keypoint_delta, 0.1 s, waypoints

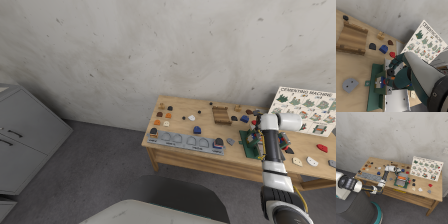R 539 574 370, 0 100 -1, 56 0 83, 35, tips 15 21 124, 23 71 125, 7 73 125, -10 40 66, -21 39 60. Base. Camera 727, 0 75 66, 100 0 0

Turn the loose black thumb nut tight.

R501498498526500497474500507t500499500i501502500m500500501r500500500l500500500 B500500500
